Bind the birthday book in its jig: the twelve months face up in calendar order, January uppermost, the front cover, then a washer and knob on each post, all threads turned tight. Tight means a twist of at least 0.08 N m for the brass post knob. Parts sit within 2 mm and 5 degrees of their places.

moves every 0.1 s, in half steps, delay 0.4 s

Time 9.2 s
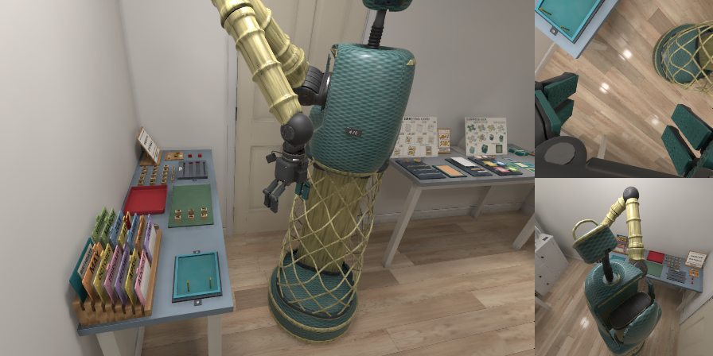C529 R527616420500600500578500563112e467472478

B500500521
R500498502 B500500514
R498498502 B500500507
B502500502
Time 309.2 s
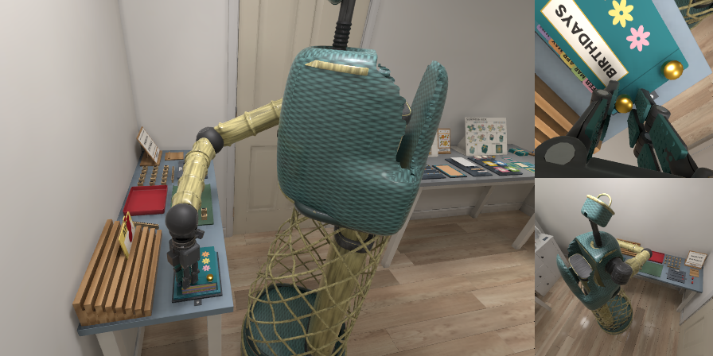C529 R453678399499600501581501441024e450610518

R500498500500396498500e486458493
R500498500500398498500e488462492
R500500500500398500500e488460492
R502500500500398500500e490464492
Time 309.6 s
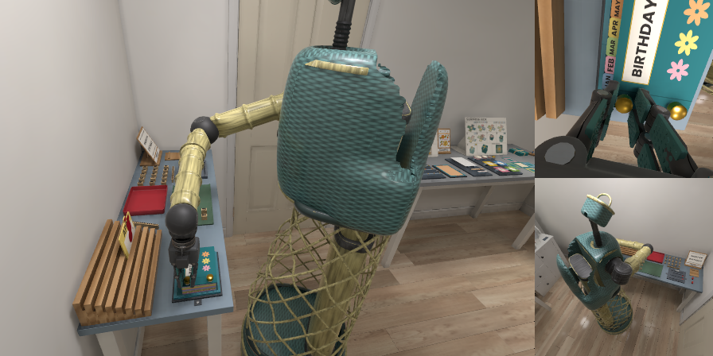C529 R453678398500600500598500519024e445599517

R502498500500396500500e492466489
R500500500500396500500e492466491
R498498500498398500500e493468493
R500500500500398498500e494470491
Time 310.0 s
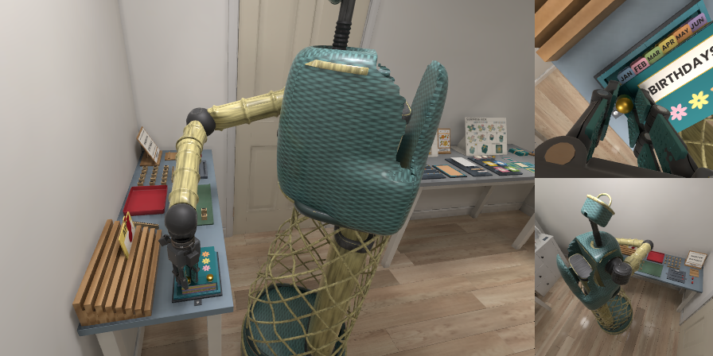C529 R453678399500600500556500583024e442590515

R502500500500396500500e496472489
R502498500500404500500e496474491
R500498500500424500500
R500500500500448500476e498486498
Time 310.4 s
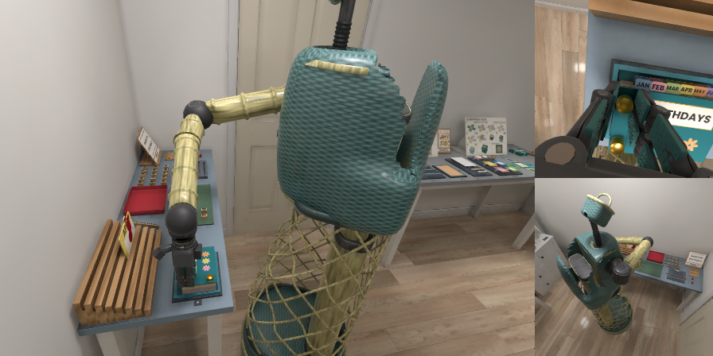C529 R452678399500600500482500598024e441583513

R500500500500474500500
R500500500
hold
R500500500500512500500
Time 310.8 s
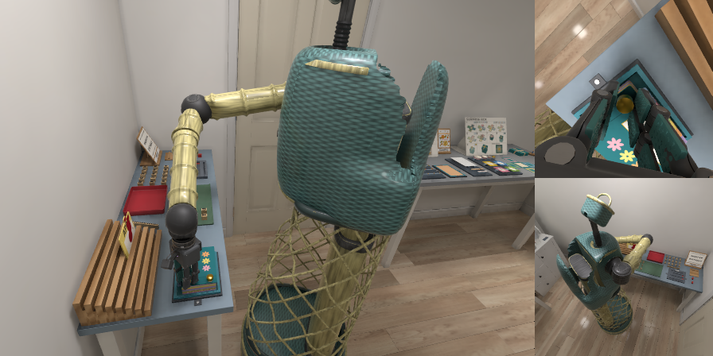C529 R453678398500600500422500563024e440577510

R500500500500540500500e501512506
R500500500500570500500e502520512
R500500500500590500500e504526511
R500500500500600500500e505528513
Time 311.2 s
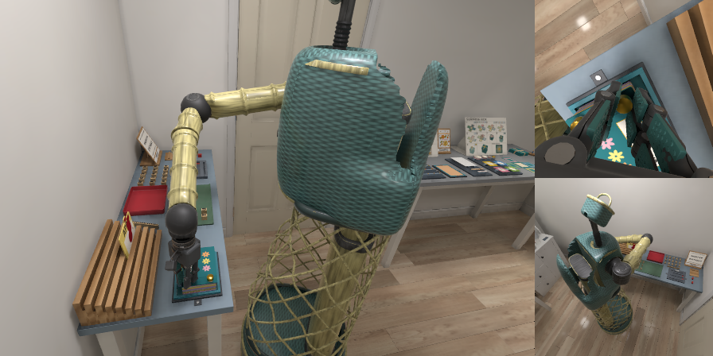C529 R453678399500600500416500554018e440576510

R500500500500602500500e505528513
R500500500500602500500e506530511
R500500500500604500500e508536511
R502500500500604500500e508536511
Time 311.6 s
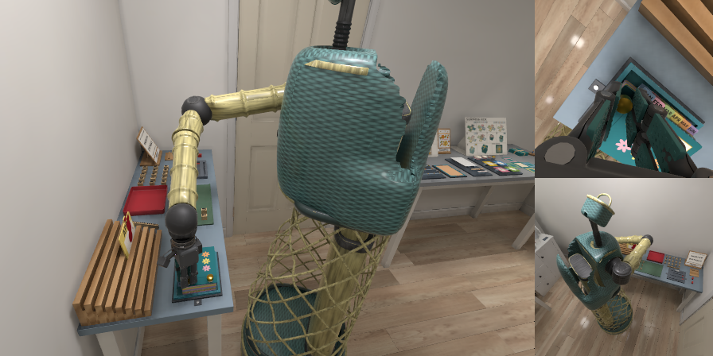C529 R453678399500600500449500586018e440580511

R502500500500604500500e509536513
R500500500500602500500e511538512
R500500500500604500500e512538510
R500500500500604500500e512538510
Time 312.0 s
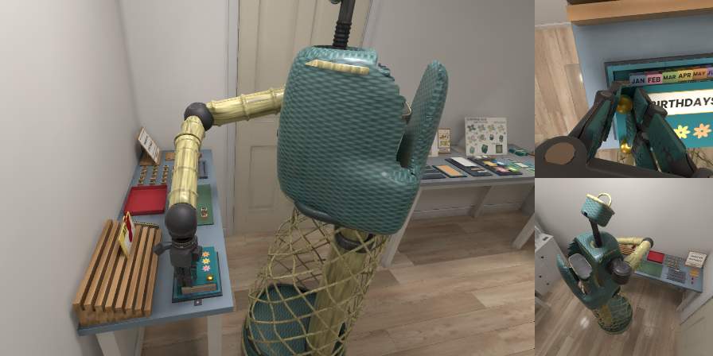C529 R452678399500600501524500597018e442587514

R500500500500602500500e514542509
R500500500500602500500e516544509
R500500500500604500500e518546509
R500500500500606500500e520548508
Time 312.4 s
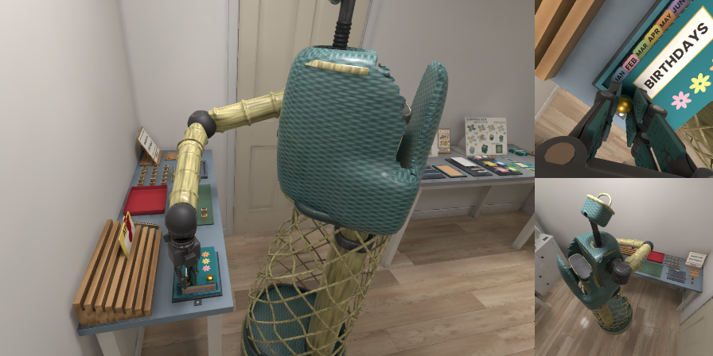C529 R453678399500600500586500551018e444595516

R500500500500608500500e522550506
R500500500500608500500e526554505
R498500500500608500500e529554504
R498500500500608500500e531554502
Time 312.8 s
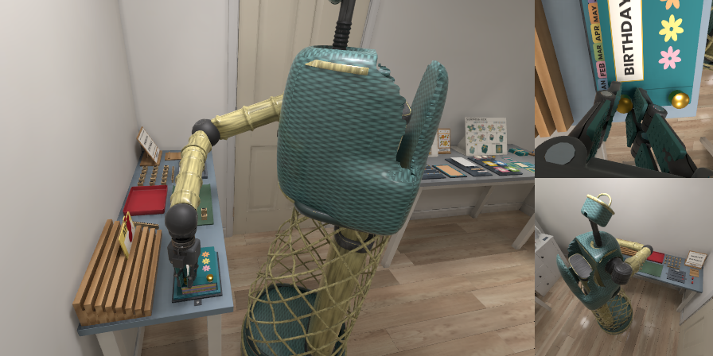C529 R453678399500600500597500475018e447605518

R498500500500608500500e533556501
R498500500500610500500e536560499
R498500500500612500500e542562496
R498500500500612502500e545562493
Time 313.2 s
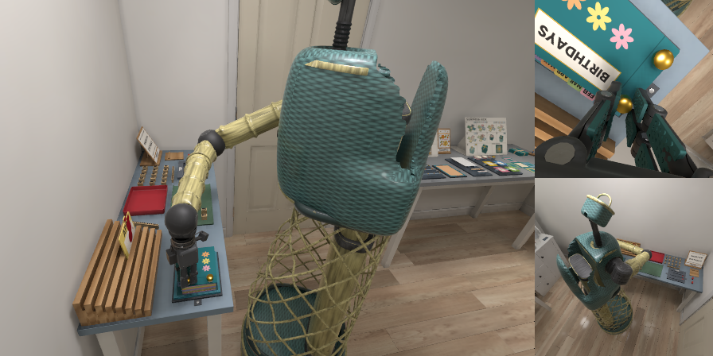C529 R453678399500600500548500412018e453616519

R498500500500612502500e547560490
R498500500500594500500e522526496
R498500500500572500500
R498500500500540500500
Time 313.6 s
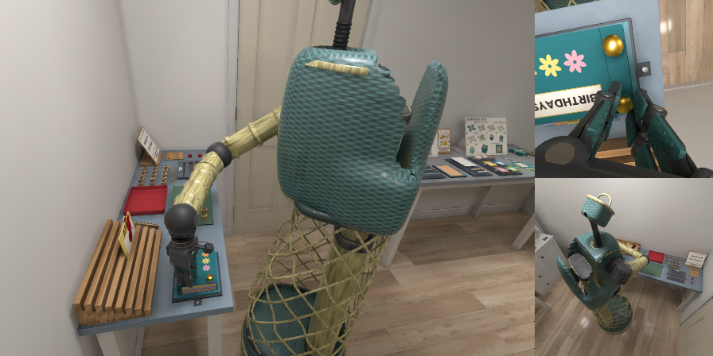C529 R453678398501600500467500405018e461629518

R498500500500514502500
hold
hold
R498500500500498500510
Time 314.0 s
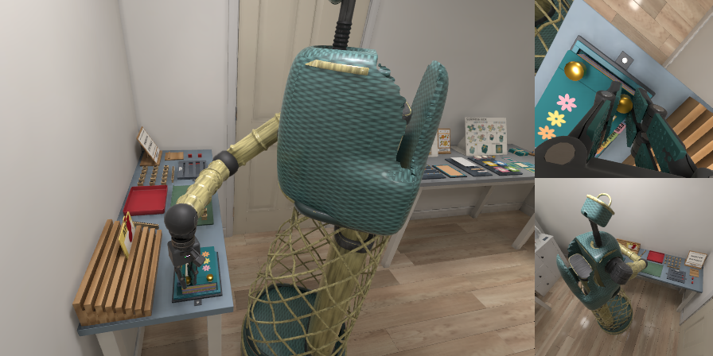C529 R453678398501600500414501450018e467637517

R498500500500498500506
hold
hold
R502500500500488500500
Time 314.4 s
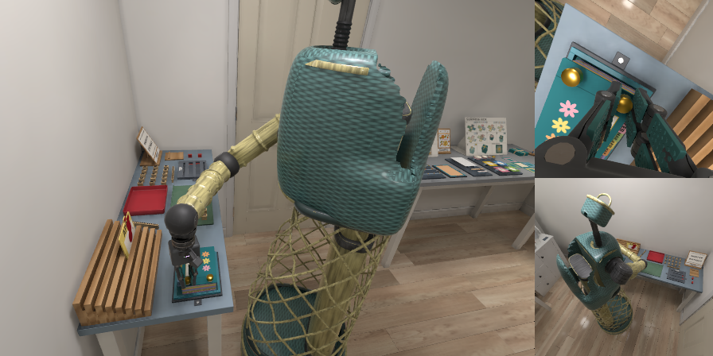C529 R453678398500600500410500456018e468638517

R502500500500460500500
R502500500500428500500e463456510
R500498500500404500500e459446508
R500498498500392500500e457440509
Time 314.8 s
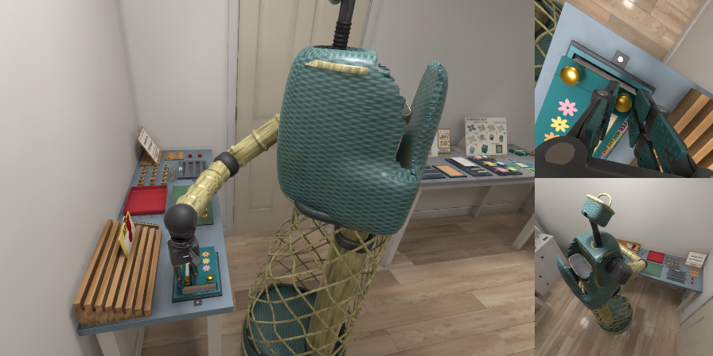C529 R452678399500600500411500455024e468637517

R502498498500388500500e458438506
R502500500500390498500e464440503
R500498500500390498500e468442502
R500498500500392498500e469444500
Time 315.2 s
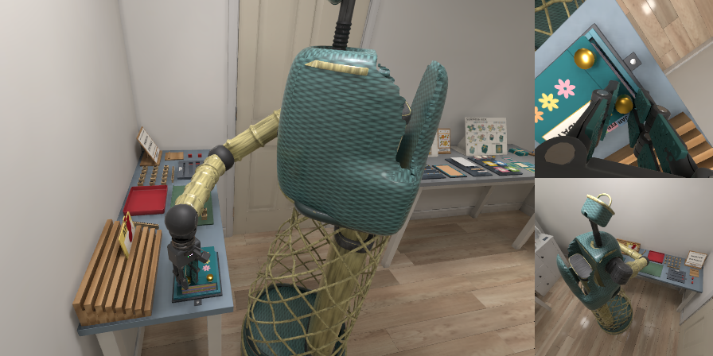C529 R453678399500600501442500418024e461629518

R500498500500392498500e473446497
R500498500500392500500e475448497
R500500500500392500500e478450494
R502500500500394500500e480452494
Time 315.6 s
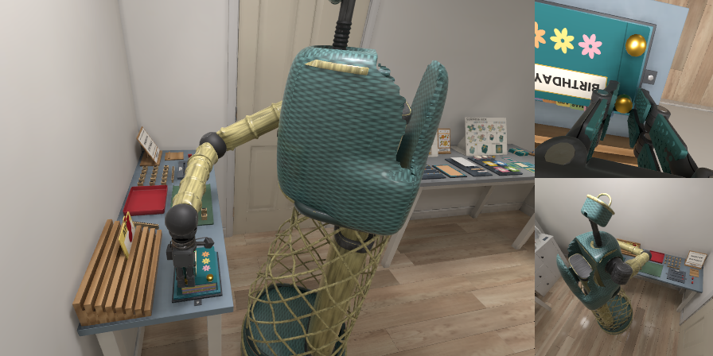C529 R453678399500600501522501403024e453616519

R500498498500396498500e482454493
R500498498500396498500e484458493
R500500500500396500500e486458493
R500498500500396500500e488460492
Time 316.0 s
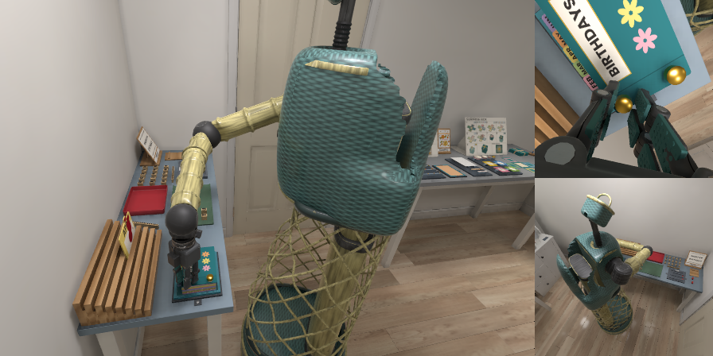C529 R453678399500600501587501450024e447604518

R500498500500396500500e490464492
R502500500500398500500e490464492
R500500500500396500500e490462492
R500498500500396498500e492466491
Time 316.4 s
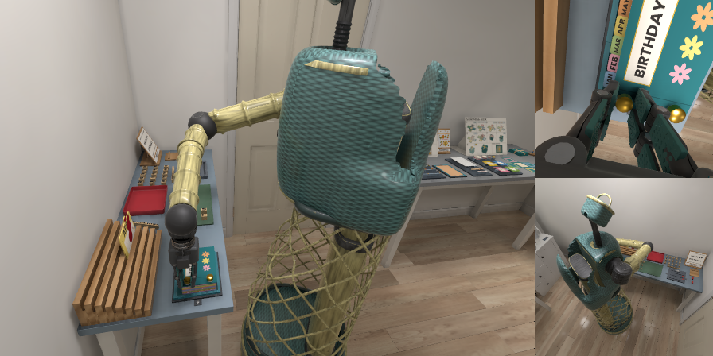C529 R453678398500600500596500527024e444594516

R500498500500396500500e494468489
R500500500500396500500e494470491
R500500500500396500500e494470493
R500498500500396500500e496474491
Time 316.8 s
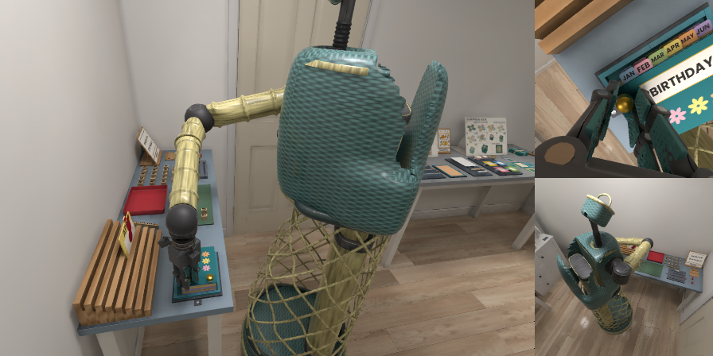C529 R453678398500600500549500587024e441586513

R500500500500396500500e496474493
R500500500500408498500e501506504
R500498500500428500476e503524514
R500500502500456500500
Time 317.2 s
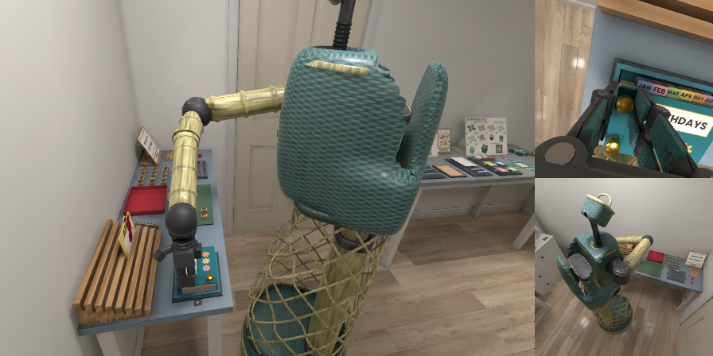C529 R453678398500600500472500596024e440579511

R500500502500482500500
hold
hold
R500500500500520500500e502512502
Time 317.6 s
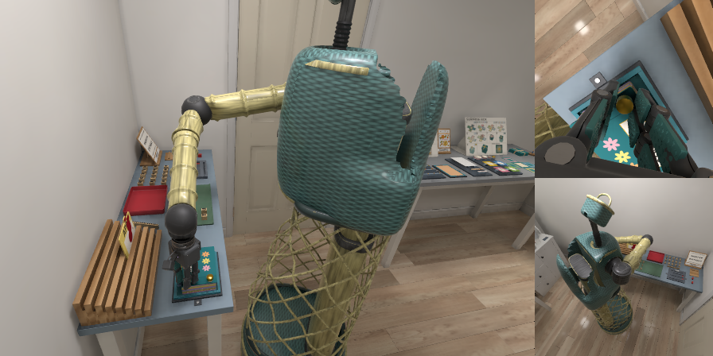C529 R453678398500600500418500557023e440579511

R500500500500548500500
R500500500500574500500e504524509
R500500500500592500500e506532511
R500500500500600500500e507532513
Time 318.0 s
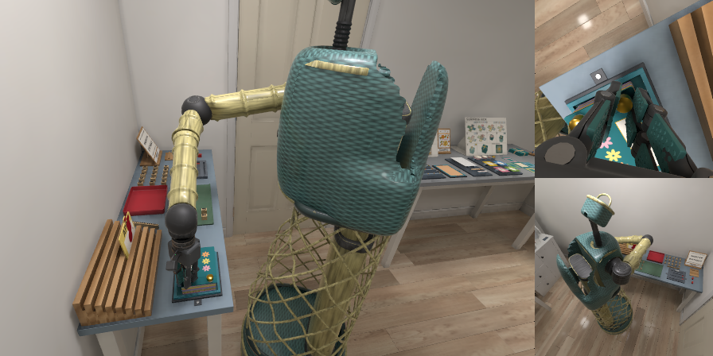C529 R453678399500600500413500550018e440579511

R500500500500602500500e508534509
R500500500500606500500e508536511
R500500500500606500500e510538510
R500500500500606500500e512540510
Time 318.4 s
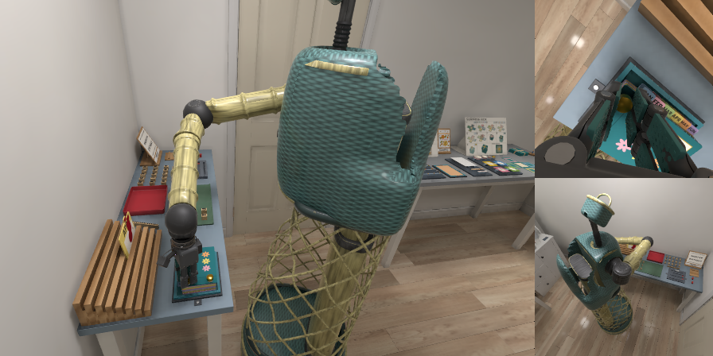C529 R453678399500600500449500586018e441584513

R500500500500606500500e512540510
R500500500500606500500e514542509
R500500500500604500500e516544509
R500500500500606500500e518546509
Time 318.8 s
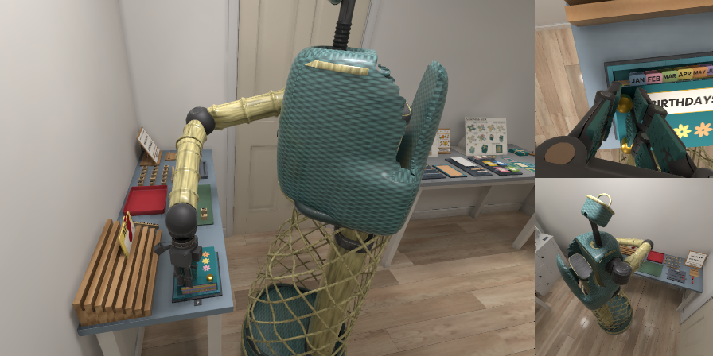C529 R453678399500600500526500597018e443592515

R500500500500606500500e520548508
R500502500500606500500e522550506
R500502500500606500500e524550505
R500502500500606500500e526552505
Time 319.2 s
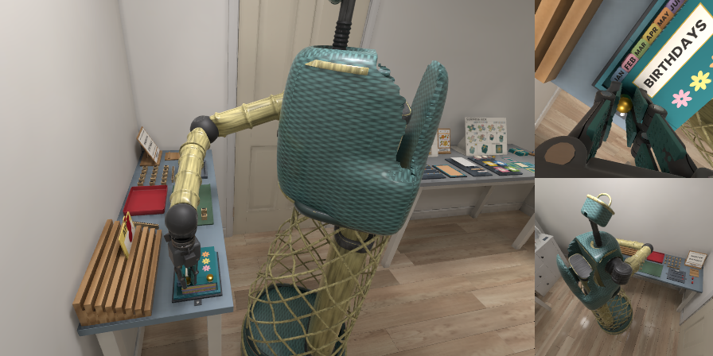C529 R453678399500600500587500549018e446601517

R500502500500606500500e529556504
R500502500500608500500e533558501
R500502500500610500500e536560499
R500502500500612500500e540562496
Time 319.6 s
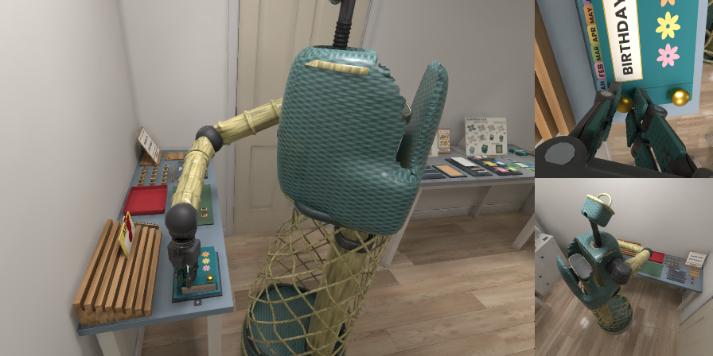C529 R453678399500600500596500470018e451612519

R500502500500612500500e544562495
R500502500500612500500e549562492
R498502500500612500500e553564489
R498502500500612500500e554562485
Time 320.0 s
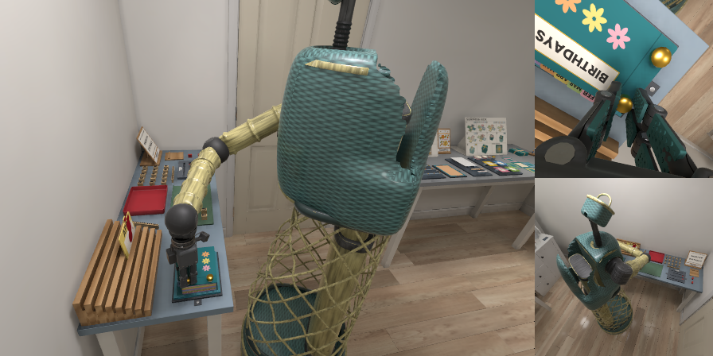C529 R453678399500600501543500410018e458624519

R498502500500594500500e524526495
R500502500500570502500e483482507
R498502500500548502500e466464513
R498502500500532500500e469466510
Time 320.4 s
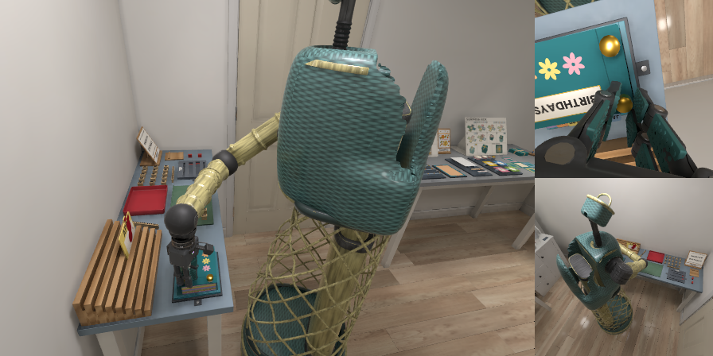C529 R453678398501600500462501407019e468637517

R498502500500522500500
R498502500500514500500
hold
hold
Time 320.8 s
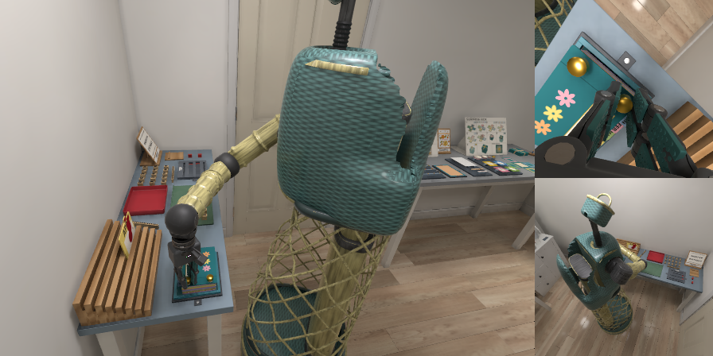C529 R453678398500600500419500441018e467637517

R498502500500514502500
R498502500500526502500
R498500500500518500500
hold
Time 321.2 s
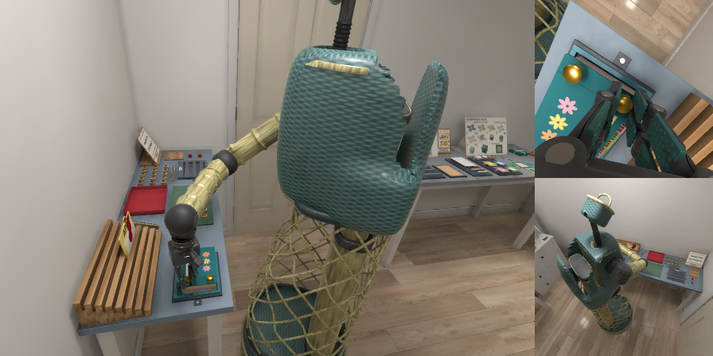C529 R453678398500600500413500451018e466636517

R498500500500502500500
hold
R498500500500500500510
R498500500500500500508
